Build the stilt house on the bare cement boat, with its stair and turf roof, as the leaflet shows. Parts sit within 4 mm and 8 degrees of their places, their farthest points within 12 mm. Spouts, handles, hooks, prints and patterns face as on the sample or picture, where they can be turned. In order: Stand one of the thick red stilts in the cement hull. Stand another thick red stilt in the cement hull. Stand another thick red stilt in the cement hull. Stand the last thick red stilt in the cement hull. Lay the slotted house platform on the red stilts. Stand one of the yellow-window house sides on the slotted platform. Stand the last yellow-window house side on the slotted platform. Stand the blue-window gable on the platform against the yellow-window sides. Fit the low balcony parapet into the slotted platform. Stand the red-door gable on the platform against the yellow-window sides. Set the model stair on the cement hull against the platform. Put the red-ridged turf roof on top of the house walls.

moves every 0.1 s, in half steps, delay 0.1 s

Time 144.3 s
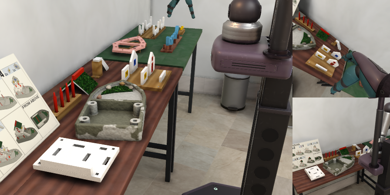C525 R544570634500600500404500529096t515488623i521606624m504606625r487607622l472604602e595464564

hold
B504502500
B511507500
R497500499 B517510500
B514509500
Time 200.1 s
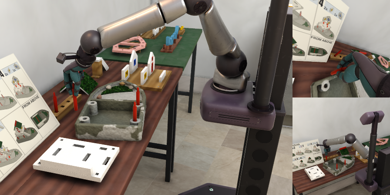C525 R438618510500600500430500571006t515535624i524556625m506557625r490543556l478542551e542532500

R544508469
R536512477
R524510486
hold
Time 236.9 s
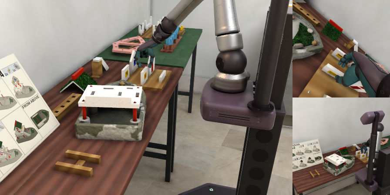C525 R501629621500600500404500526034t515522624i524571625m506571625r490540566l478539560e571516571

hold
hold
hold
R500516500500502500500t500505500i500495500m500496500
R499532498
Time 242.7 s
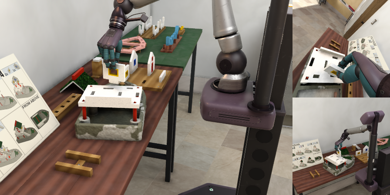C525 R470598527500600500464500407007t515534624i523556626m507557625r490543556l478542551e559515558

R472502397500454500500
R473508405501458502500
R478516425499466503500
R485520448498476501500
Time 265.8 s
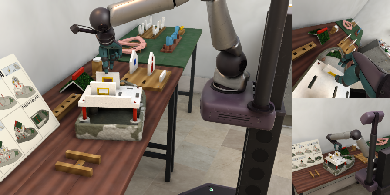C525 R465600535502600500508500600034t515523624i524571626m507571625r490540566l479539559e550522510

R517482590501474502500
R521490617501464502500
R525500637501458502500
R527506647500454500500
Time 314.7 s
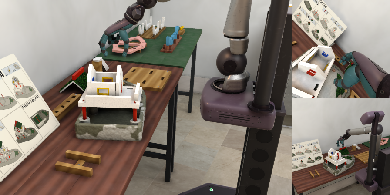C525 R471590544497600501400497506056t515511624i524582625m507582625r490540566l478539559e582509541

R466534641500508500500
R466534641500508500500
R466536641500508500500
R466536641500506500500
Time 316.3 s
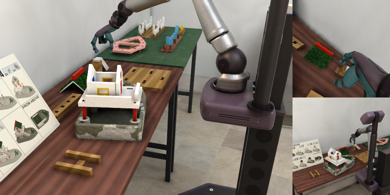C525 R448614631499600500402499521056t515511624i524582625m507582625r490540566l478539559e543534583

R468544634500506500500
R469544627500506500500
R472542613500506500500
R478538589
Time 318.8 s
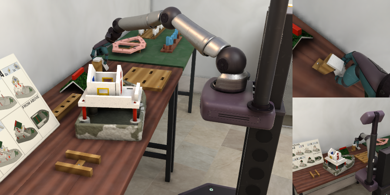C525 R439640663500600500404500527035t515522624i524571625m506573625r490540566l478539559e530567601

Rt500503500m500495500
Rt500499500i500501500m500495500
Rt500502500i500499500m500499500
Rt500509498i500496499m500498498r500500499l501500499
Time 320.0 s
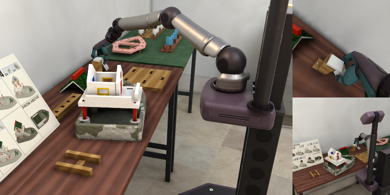C525 R439640663500600500404500527029t515524624i524568625m507568625r491540559l479540553e530567601

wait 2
Rr499501499l500501499
R502498495
hold
Rr500501499
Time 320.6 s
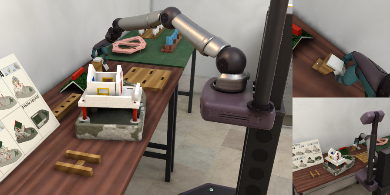C525 R439640663500600500404500527029t515524624i524568625m507568625r490541557l478541551e530567601

hold
hold
R501482497
R502468495
R504450490
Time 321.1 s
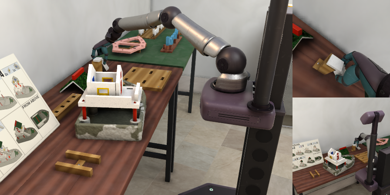C525 R439639663500600500404500527029t515524624i524568625m507568625r490542556l478542551e530566601

R509444479
R518442458500498500500
R528442437500496500500
R540448411
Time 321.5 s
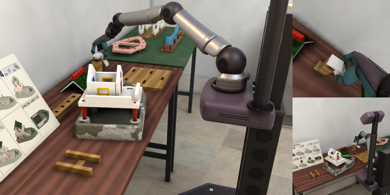C525 R440631659500600500403500526029t515524624i524568625m507568625r490542556l478542551e533556598

R549452392500494500500
R554460377500494500500
R557468369500492500500
R558474367499492498500
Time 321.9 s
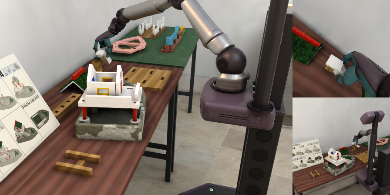C525 R447624643499600500403499523029t515524624i524568625m507568625r490542556l478542551e542538589

R558478367499492498500
R558480367499492498500
R558482365
R558484367500492500500
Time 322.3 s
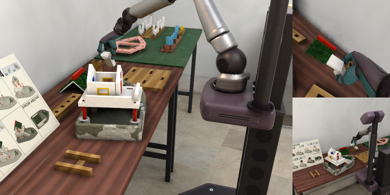C525 R456621622500600500402500519029t515524624i524568625m507568625r490542556l478542551e552525578

R558486367500492500500
R558488371499492498500
R557488374497494499500
R554490381497494499500
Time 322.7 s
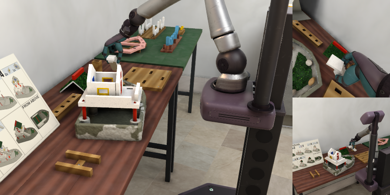C525 R465618601500600500401500515029t515524624i524568625m507568625r490542556l478542551e560517566

R550492387500494500500
R547494393500494500500
R548494394500494500500
R549496392500494500500
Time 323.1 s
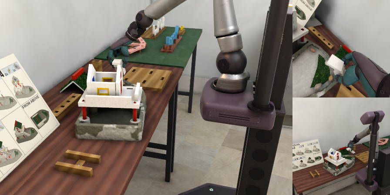C525 R473617583500600500401500512029t515524624i524568625m507568625r490542556l478542551e568512557

R549498392499494498500
R549500392499494498500
R548502394500494500500
R546506400498494501500
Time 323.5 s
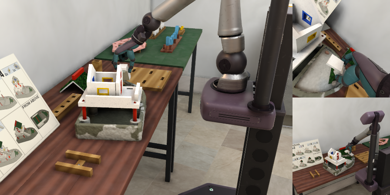C525 R480617566500600500400500509029t515524624i524568625m507568625r490542556l478542551e575510547

R542512407498494501500
R532518429
R523522450
R514518471
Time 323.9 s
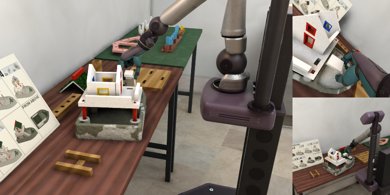C525 R486619552500600500400500506029t515524624i524568625m507568625r490542556l478542551e579509543

R507510486
hold
hold
hold
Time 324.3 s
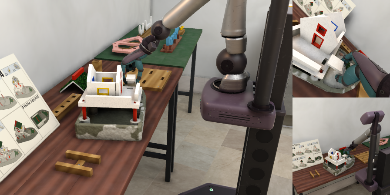C525 R487621549500600499400500506029t515524624i524568625m507568625r490542556l478542551e579509543

hold
hold
R501500504
hold
R501500504
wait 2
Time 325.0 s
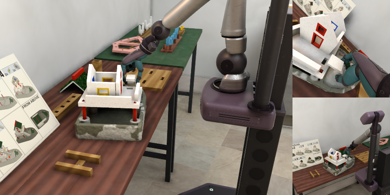C525 R487621549500600499400500506029t515524624i524568625m507568625r490542556l478542551e579509543

hold
R502500499
R500500496
R501502491
R500502489
R499504487502500499500
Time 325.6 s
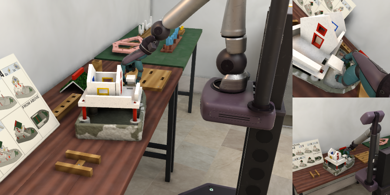C525 R487621548500600499400500506029t515524624i524568625m507568625r490542556l478542551e579509543

R499504487
R499504487
R499502487500502500500
R501504491
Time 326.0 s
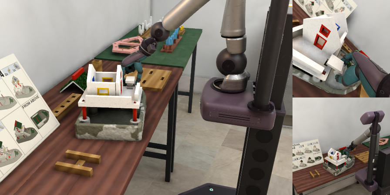C525 R487622546500600500400500506029t515524624i524568625m507568625r490542556l478542551e578509543

R501508493
R503512497
R502514499
R503514501
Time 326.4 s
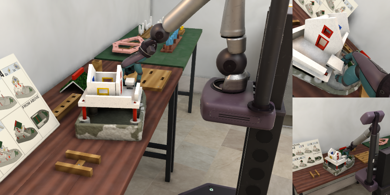C525 R486624545500600500400500507029t515524624i524568625m507568625r490542556l478542551e576510543

R503514501
R503516501
R503516501
R501514502
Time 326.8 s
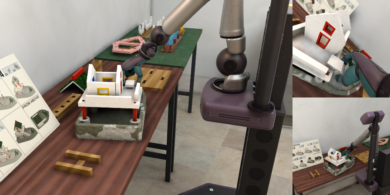C525 R487626545500600500400500507029t515524624i524568625m507568625r490542556l478542551e574510543

R503514501
R503514501
R503516501
R501512502
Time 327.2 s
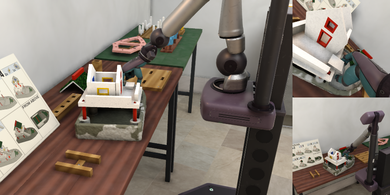C525 R487628545500600500400500507029t516524624i524568625m507568625r490542556l478542551e572510543

hold
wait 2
R503502501
R503496501t503516496r500501499
hold
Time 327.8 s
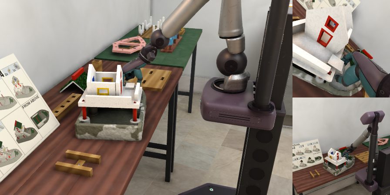C525 R486629545500600500400500507029t516524624i524568625m507568625r490542556l478542551e572510543

Rt502512498i499494499m499495499r500501500
Rt500504499i500498499m500498499r500499500
Rt499499500i500501500m500501500
Rt500497500i500503500m500503500
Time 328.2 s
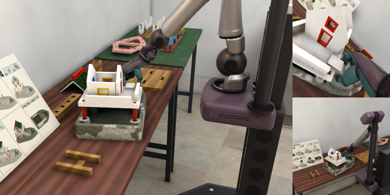C525 R487628545500600500400500507031t516523624i524569625m507569625r490542556l478542551e572510543

Rt500495500i500505500m500505500
Rt500490500i500511500m500510500r500498503l500499501
Rt499493500i500508500m500508500r500499506l500498505
Rt499497500r500499505l500499504
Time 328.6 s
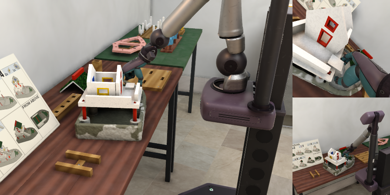C525 R486628545500600500400500507049t515514624i524578625m507578625r490540559l478540553e572510543

Rr500500503l500499503
Rr500500502l500500502
Rr500500502
Rr500500502l501500502
Rr500500502
Rr500500502l500500502
Rr500500502l500500502
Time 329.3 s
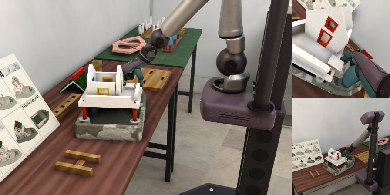C525 R486628545500600500400500507050t515514624i524579625m506579625r490540565l478540559e572510543

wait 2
R503482501
R503462501
R503436501
R503420501t500505500i500495500m500495500
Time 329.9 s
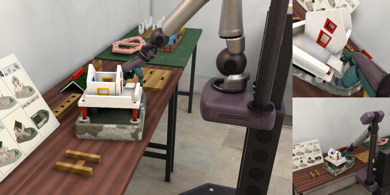C525 R486625545500600500400500507050t515514624i524579625m506579625r490540566l478539560e576510543

R496418506
R488426513t500505500i500495500m500495500
R471442529t500504500m500498500
R450458548500502500500t500501500
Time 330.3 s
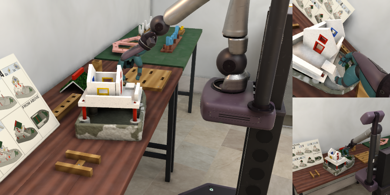C525 R485613546500600500400500507039t515519624i524574625m506574625r490540566l478539560e584509540

R429476570500504500500t500504499i499497499m500497499r500500499l501500499
R411490585500506500500t500499500i499500500m500499500r499500500l501500500
R401504596500506500500t500499500i500501500
R396514600500506500500m500501500r500500501
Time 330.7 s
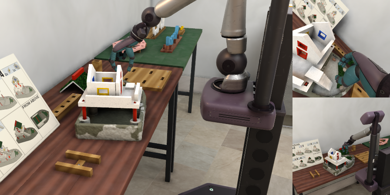C525 R474609557501600500400501509036t515521624i523572625m506572625r490540566l479539559e573510546

R395522603501506502500m500501500
R395526603501506502500
R396528600501506502500
R396532600501506502500
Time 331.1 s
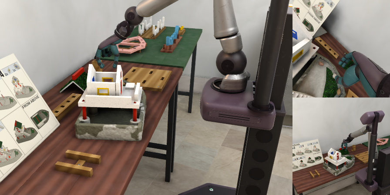C525 R457612573501600500401501512038t515520624i524573625m506573625r490540566l479539560e556516556

R398534599501506502500
R398534599
R398536599501506502500
R400536599
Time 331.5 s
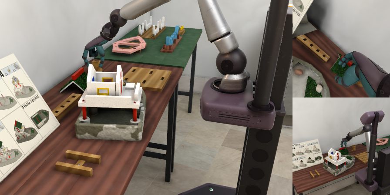C525 R440618588501600500401501515038t515520624i524573625m506573625r490540566l479539560e540526566

R406538592501506502500
R413538585
R433536568501504502500
R449532551
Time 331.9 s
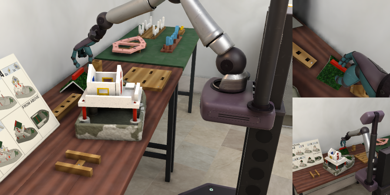C525 R425624603501600500402501517038t515520624i524573625m506573625r490540566l479539560e528539574

R471522531
hold
hold
R500500500
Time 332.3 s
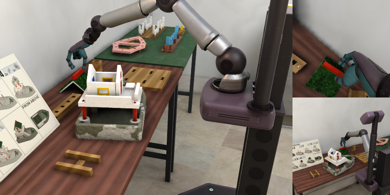C525 R420628608500600500402500518038t515520624i524573625m506573625r490540566l479539560e525544576

hold
hold
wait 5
R501514497t500505500i500496500m500495500
R503530497
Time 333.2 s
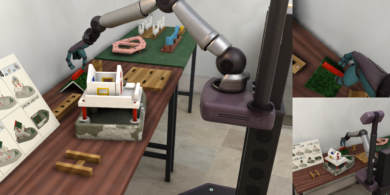C525 R419628608500600500402500518038t515520624i524573625m506573625r490540566l479539560e524545576

R502542495i500495500m500495500
R501540497t500504500i500495500m500496500
R501528497t500502500i500499500m500499500r500500499
R502516499t501507498i500497499m500497499r500500497l500500498
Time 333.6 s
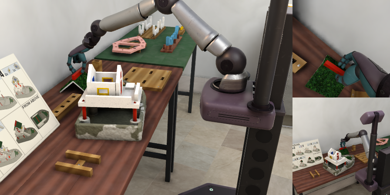C525 R419634607500600500402500518026t515526624i524567625m506567625r490540566l479539560e523547576

Rt500501500i500499500m500499500r500500499l500499500
Rt500504499i500497499m500497499r500500499l500500499
R502498499500502500500t499501501i500497501m500496501r500500502l500500501
R502498499t500502501
